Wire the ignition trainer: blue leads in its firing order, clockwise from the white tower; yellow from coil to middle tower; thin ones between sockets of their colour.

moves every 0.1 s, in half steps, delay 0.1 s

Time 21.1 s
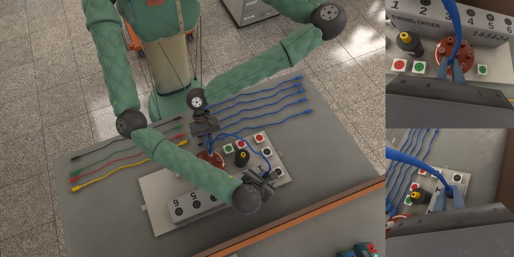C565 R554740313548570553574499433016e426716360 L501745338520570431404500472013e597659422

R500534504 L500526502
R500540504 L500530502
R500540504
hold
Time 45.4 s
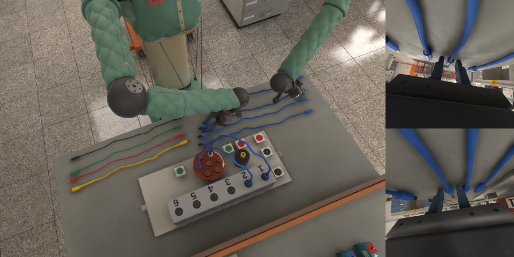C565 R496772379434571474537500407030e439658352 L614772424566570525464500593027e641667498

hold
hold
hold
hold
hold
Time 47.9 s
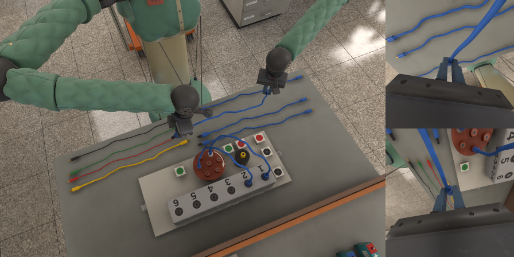C565 R472715343484599494533500406016e359632353 L563744404500600499403501523011e641662501

R448482437509482481500e429532519 L409484456478468503500
R450484437509482481500e435528520 L411484454478468501500
R451490433509480479500 L409484452478468501500
R456494437511480479500 L410488450480468499500
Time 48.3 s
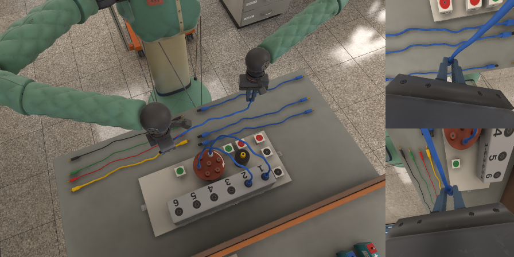C565 R461711329499600500546500411016e341636358 L543741394501598483400501499011e638663486

R458494435511480481500 L410486446480466497500e454516385
R462498436511480481500 L412486444480466497500e448508383
R470500440513480481500 L416486441480468495500
R478504445513482483500e507530491 L420486437480468493500
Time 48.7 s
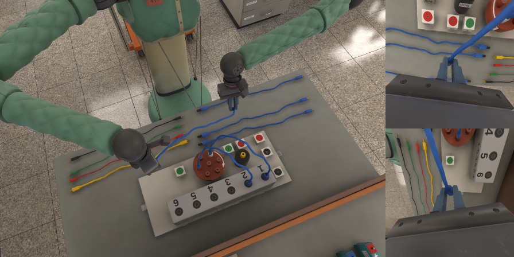C565 R452711314513599510560500420016e331643362 L524739381509595469403500474011e629666463

R489502449513482483500 L426482435478468493500
R495506452513484483500 L430484435477468491500
R505510458513486485500 L437484432479468489500
R517508461513488485500 L439480428479468489500e407504400
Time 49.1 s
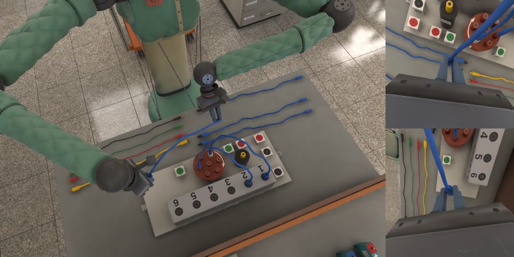C565 R450713302523595522569500428016e331649361 L508736366523588459412501452011e613668438

R534512468515492485500 L443480428479470487500e404498406
R548514475515494485500 L447480427481470485500e400500412
R571518483515498485500 L449484431483472485500e396496419
R591520488517504483500e590542464 L452486439485474485500e397462427
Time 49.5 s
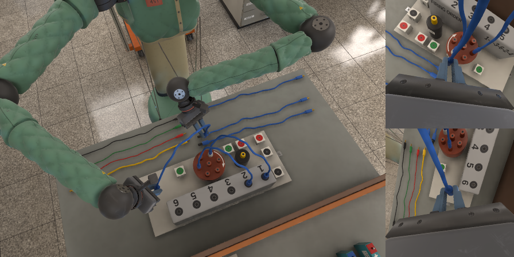C565 R458717295532588535574500432016e340655356 L495732349542579455426501432011e592668417

R606522499515506485500e594542466 L461492456487480489500e406444440
R611522507513508485500e592542470 L472496472491486493500e425448457
R615522512511512487500e590546474 L485506485496492496500e454480475
R611520515509512489500e585544480 L495506490498496498500
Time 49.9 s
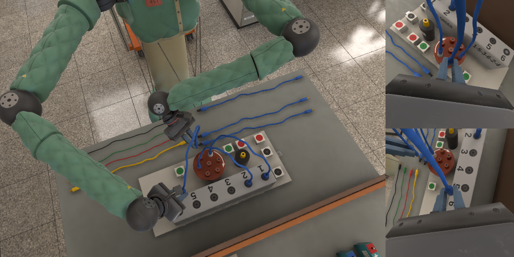C565 R481723294543579543570500429016e356662350 L487732339554571455436500423011e573657405

R611524519507512489500e585546482 L509512489
R611526519507514489500e587544484 L523514480
R607526519505514492500e583542488 L546516465
R595526518504512494500e580536491 L561514454498500500500
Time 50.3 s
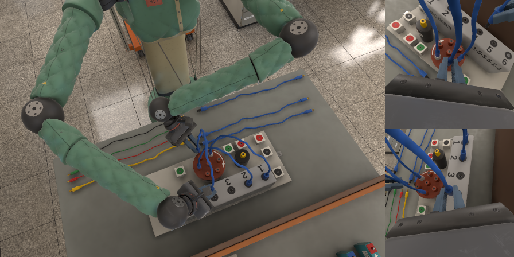C565 R505728297553573543563500423016e371669347 L490735335555571456437500422011e571657404

R575524517504508496500 L567514449
R551516513502504496500 L565510452
R529512508 L552508461
R516508505500502500500 L538504471
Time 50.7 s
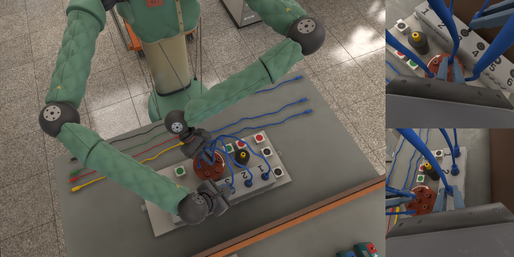C565 R519734300557570542559500420016e381674346 L505739324555570456437500422011e577658407

R506500504 L519500487
R502498504
hold
hold
hold
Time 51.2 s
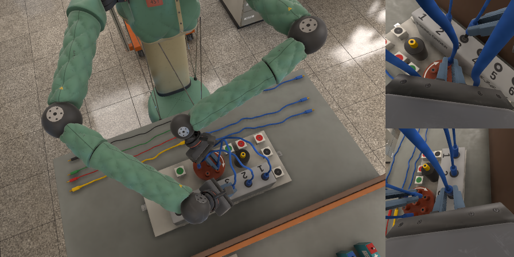C565 R521735300558570542559500419016e383675346 L508739321555570455437500422011e579659409

hold
R502496504 L504498504
R502494506
hold
R502496504
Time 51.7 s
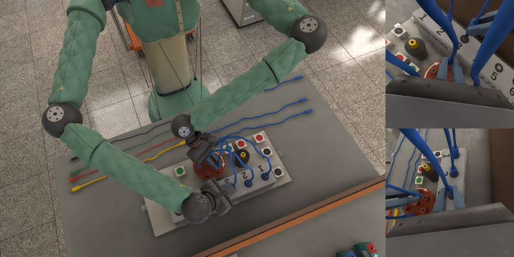C565 R521735300558570542559500419016e383675346 L508740321555570455437500422011e580659409

hold
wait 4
R500502504 L502504504e492508495
R500510504 L500512504
R500514502 L500514502
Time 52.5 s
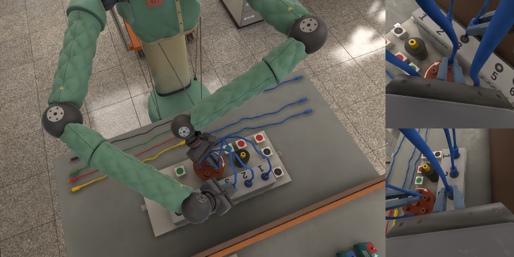C565 R521735300558570542559500419016e383675346 L509740321555570455437500422011e580659409

R502514502 L502516502
R502510502 L502512502
R500508504 L500510504
hold
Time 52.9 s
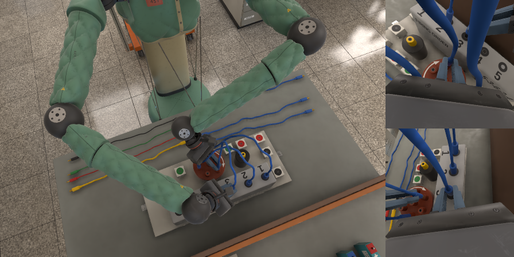C565 R521738300558570542559500419016e384677346 L508743321555570455437500422011e579660408

R502502504500500500500
hold
hold
R502510504 L502510502
R502520504 L502516502
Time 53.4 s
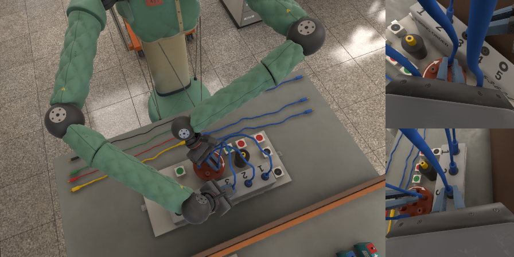C565 R521739300558570542559500419016e384678346 L508744321556570455437499422011e579661408

R502528504 L502518502
R502530504 L502520502
R502534504 L502526502
R502540506 L504530502
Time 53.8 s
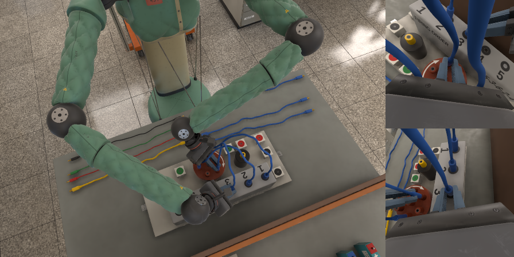C565 R521741300559569542559499419016e385680346 L508745321556569454437499422011e578662408

R504540506
L504522502
hold
hold
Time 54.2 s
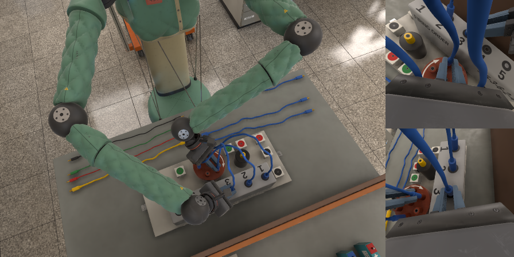C565 R521742300559569542559499419016e385681347 L508746321556569454437499422012e578663408

R502512504 L504508502
R502496504 L502494502
R502490504 L502490502
R502490506498500500510 L502490504500500502510
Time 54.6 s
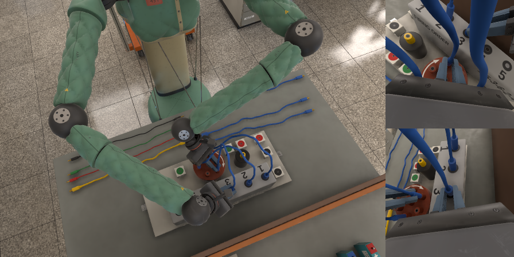C565 R521742300558569543559501419016e385681346 L508746321556570456437501422012e578663408

R500492506496500500508 L502492504498500500506
L502494504
R500494504
hold
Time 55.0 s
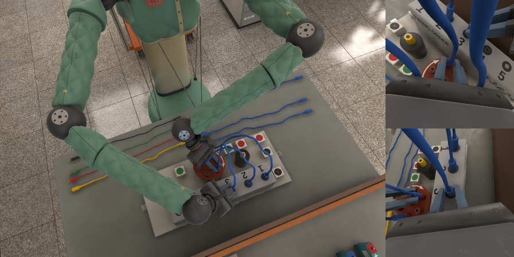C565 R521742300557570542559500419024e384680346 L508746321556570456438500422018e579663408

hold
hold
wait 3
R494486500 L485482517e489496493
R486476495 L466466532
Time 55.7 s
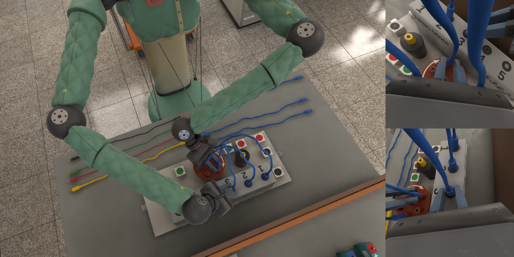C565 R521742300558570542559500419024e384679346 L508746321556570455438500422018e579662408

R474468494e504490498 L445458546
R462466495498502502500 L432462559
R441466494494502506500 L428462561
R422466495493502513500 L434464557
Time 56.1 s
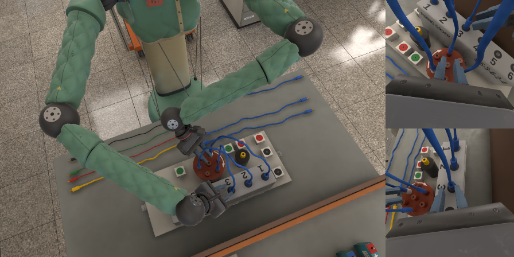C565 R515737298557571541559500419024e379675346 L497738330556570455437500422018e575659406

R404470496489502517500 L457472541502502502500e479494489
R396476499485502521500 L478480524502504504500
R394482501484502525500e445454512 L493486511504506504500
R392484501484504525500e447454514 L498492506506510506500
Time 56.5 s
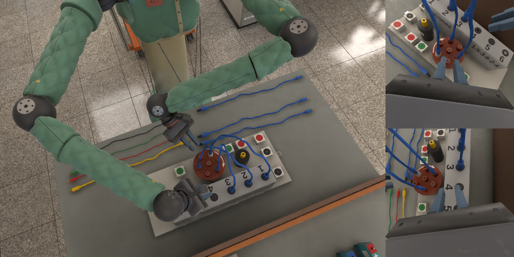C565 R495731297549580534557499418024e363666348 L487732339554571455436500423018e571656404

R390486499484504527500e445462518 L498496504507514508500
R386490500482504527500e451462517 L494500506509518509500
R386492502482504529500 L489504511511522511500
R384494504482504529500 L485508513515524513500
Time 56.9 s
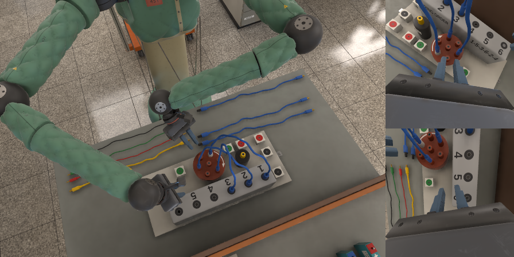C565 R471728296534592521555499416024e347654353 L486732339546576454429500430018e575655406

R388492503482504529500 L483508515517526513500
R392496503484504529500 L483512517517528513500
R398500503486504529500e469478518 L483512517519530513500
R402500504486504527500e475480516 L483514517521530513500
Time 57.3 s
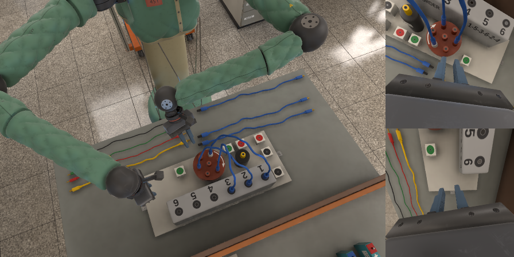C565 R446728296514599507552499415024e333647360 L482734342529585456416501445018e581658409

R410500506486502525500 L483514519521530511500
R412502506488502525500 L483516521521530509500
R418504505488504525500 L483512519521530509500
R424506505487504523500 L485514519520530507500
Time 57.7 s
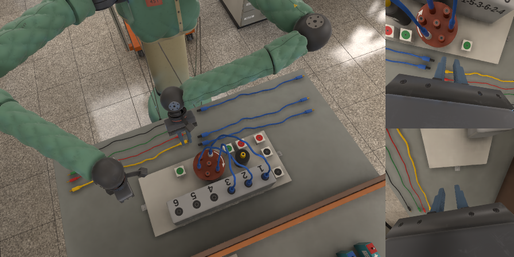C565 R425729297495600497550500413024e324643366 L478738346513593466406501466018e585661412

R428508507489502521500e487498509 L487514519520530505500e496514498
R432510508491504519503e489496509 L487514519522530505509e490514497
R438510508491504519500 L489514519522530503500
R438514508491502519500 L491516519522530501500
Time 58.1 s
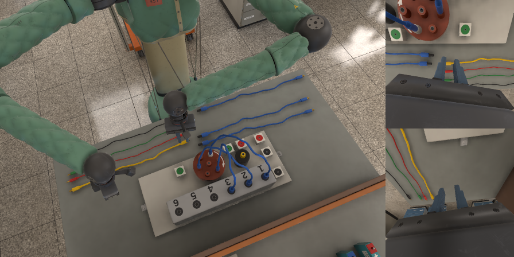C565 R408731297480597489548500412028e317642371 L474741349503598480401500489018e586663413

R442512508491502517500 L493512518522530501500
R447514510491502515500 L493512518522530499500
R449516511493502514500 L495512516522530497500
R453518511493504514500e494524500 L495512516522530497500
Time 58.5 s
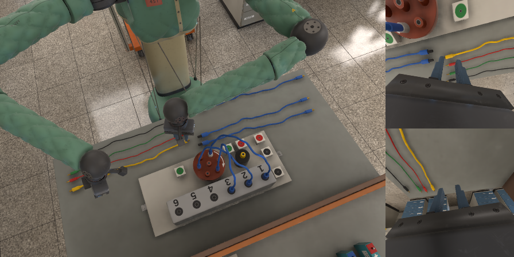C565 R395735298468593483546500411027e312643374 L472745353500600496401500512027e583665411

R457518511493502513500e494530500 L497512516522528495500
R455518511495502512500e492528503 L499512516522528493500
R457518511495502512500 L497510514522530493500
R459520513495502512500 L497510512521530491500
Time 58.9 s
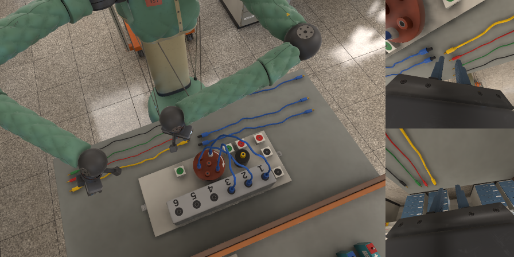C565 R385740300458589479545500410027e307648377 L471748356505599513406501534027e578667408

R461520515495502510500 L501510512521530489500
R461518515495502510500 L501508512519530489500
R463516514495500510500e492522505 L501508510519528487500
R461516517495500510500e492532505 L501508510519528485500
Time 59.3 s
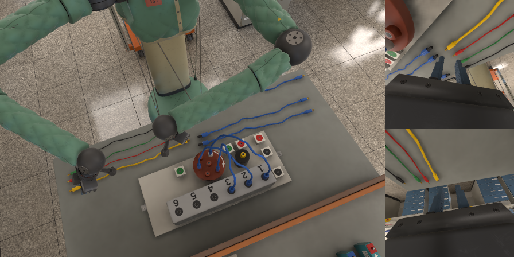C565 R376745302451584477543500410027e304651380 L471751357517595526416500554027e570667403

R461516517495502510500e492526505 L501508508517528485500
R463516516495502510500 L503508508517530485500
R465518516495500510500 L503510508517530483500e428474471
R467516514497500510500 L502508504515528481500e418458469
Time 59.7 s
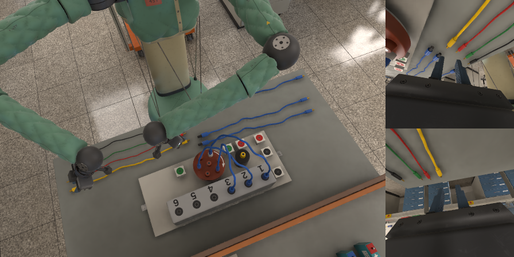C565 R367750305445579474542500409027e300655383 L471753359534588533430500571027e559667398

R467518516497502508500 L500508502513528481500e414462472
R471520516495502508500 L502510502513528481500e414466476
R479522513497500508500 L502512504511524483500e427486481
R486518507497500508500 L502510502507520486500
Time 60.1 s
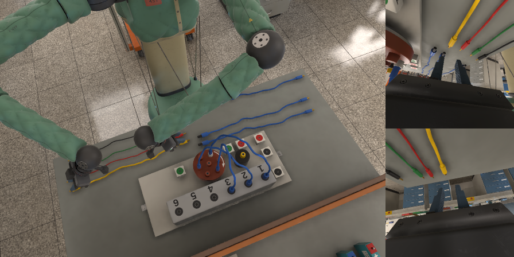C565 R360755308439574472542500409027e297657386 L471756359553578533447500585027e543656393

R494514504 L504508502505516488500
R500510504498500504500 L502504502503512492500
R500504504
R500500504 L500498504500502498500
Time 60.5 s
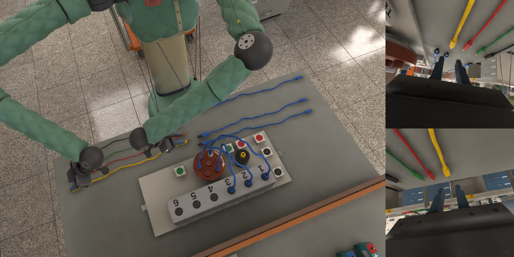C565 R358759309436571471542500409027e298659384 L471759359564571530458500591027e536656391

hold
hold
R500510504 L502512504
R498526504500502500500e513520485 L504528504500502502500
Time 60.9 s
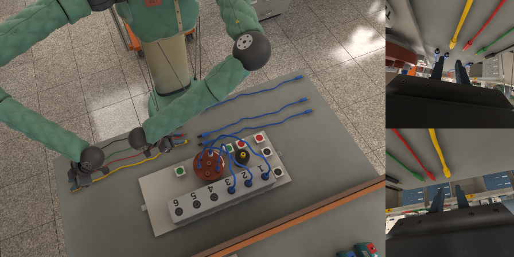C565 R358759309436571471542500409027e298659384 L471759359565570529459500591027e535656391

R498534502e513532487 L504536504e490524499
R500534502e515528485 L502538502e482534495
R500528504 L500530502
R500522504 L500524504
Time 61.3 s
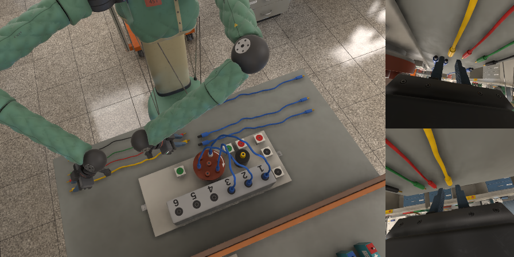C565 R357767309436571471541500409027e300664383 L472767359565571529460500592027e534660390

R502516504 L500518504
R502512502 L500514504
L502506502
R500500504
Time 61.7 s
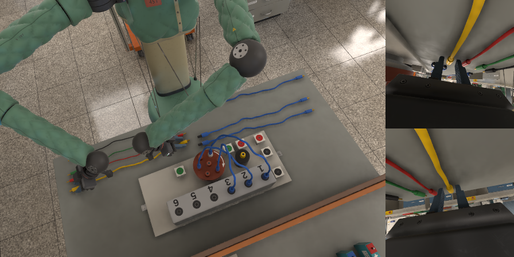C565 R357771309435571471541500409027e301665382 L472771359565571529460500592027e533664390

hold
R500496502500500500473 L500498502498500500473
hold
hold
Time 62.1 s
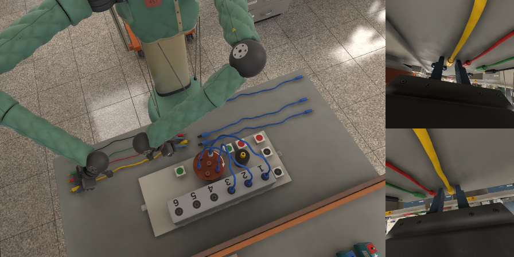C565 R357772309436571471541500409027e301665382 L472772359565571528460500592027e533664390

hold
L502498504500500500500
hold
hold
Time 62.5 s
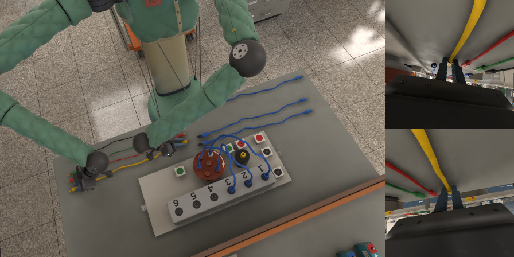C565 R357772309436571471541500409011e301665382 L472772359565571528460500592013e533664390

hold
R502478504501504492500 L502480506497500508500
R506456506505508484500 L507464510493498516500
R515438509509512477500 L515456517490496525500
R525430512510516473500 L520458523488496529500
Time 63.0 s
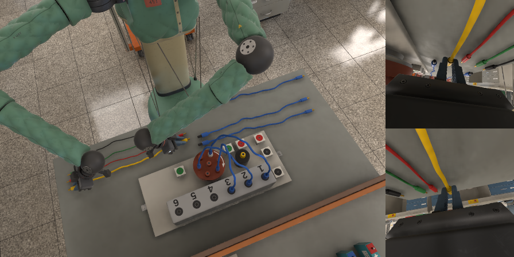C565 R358766309441577476537500407011e298664385 L472767360558577526459500591013e538660391

R539432517510518469500 L526464524486496529500
R549438521510518469500 L530470524488494527500
R562444524510520467500e502486498 L532474522488494527500
R570448525508522467500e506486494 L535478520488494527500
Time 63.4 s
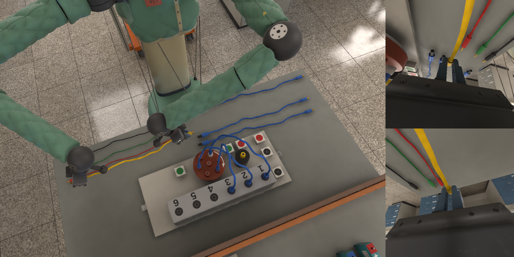C565 R367753313457590489525500403011e294661389 L478760365540590519456500590013e558654398

R578452527506522468500e509492489 L539478517486496527500
R582458533504520470500e509496489 L541480515488496525500
R588458534502520470500e511496487 L543478511488496525500
R590460534502522470500e513500485 L547480509487496523500
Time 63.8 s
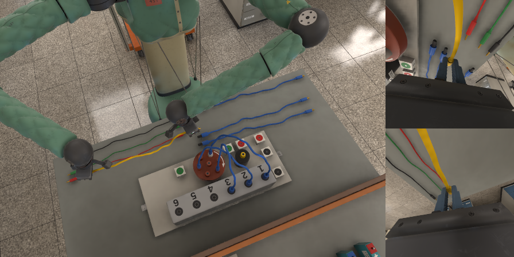C565 R384743319479598498509500400011e294659390 L486756368521597511453500588012e579652409

R594464534502522468500e513498485 L550478505487496523500
R598464534500522466500e517498483 L550478501487496523500
R598468534498522468500e519500481 L548480499487496521500
R600470533496522468500 L550480497489496521500
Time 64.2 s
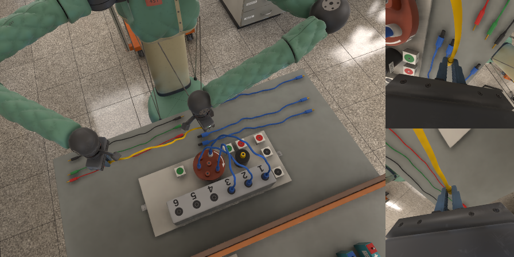C565 R405735326502600500492500400011e295658388 L497752369504600502450500587012e598653423

R602472533494522468500 L552478493489498521500
R600474531492522470500 L549480491487498519500
R600474529492522470500e526502474 L547478489487498519500
R600478529492522468500e530502472 L547478487489498519500
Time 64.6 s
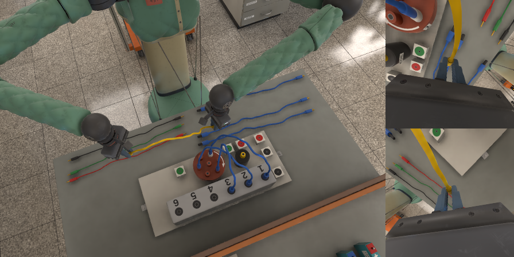C565 R427730333524597493475499403011e297658385 L508748367489599493448501586012e612655437

R602478527490524471500e532510468 L547476485491498517500
R602480527488524471500e538508463 L545476483491498517500
R604484527486524471500 L545476479489500517500
R604486525484524473500 L546476475489500517500
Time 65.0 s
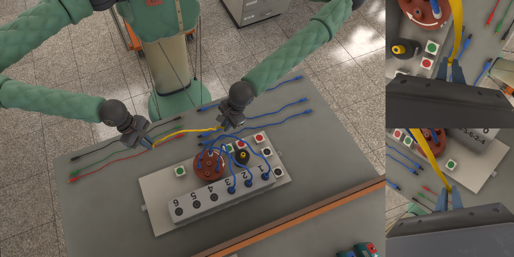C565 R449726339542588480457500410011e303659380 L518743362476596486447500585012e622658451

R604492523484524473500 L548472471489500517500
R603500519484522475500e573536445 L550470463489500519500
R603516511484520477500e584548442 L553466448485500523500
R598534498487518481500e592558444 L556464434484502525500
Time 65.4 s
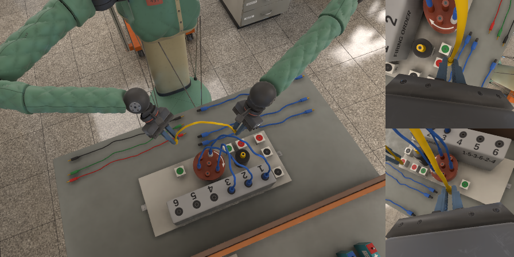C565 R472726343553576462443500418011e316664370 L528737354463590478448500585012e628661461

R586546474491512489500e589552450 L546476431482502527500
R575548455 L526490436482500529500
R567538449 L507500451484500525500
R557524454 L492510468487500519500
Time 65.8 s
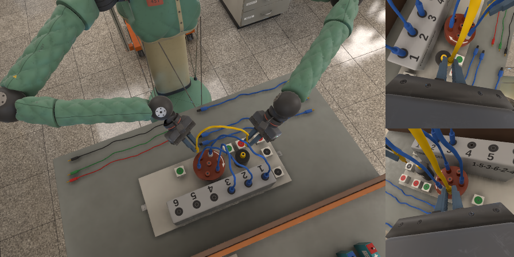C565 R491736336555570455437500422011e334675360 L537734340446578468449500586012e630670466

R546514463e557510476 L485514483491498513500
R530508474e543504483 L486510493495498508500
R515502485e525506490 L492504499496500504500
Re514506495 L496500502
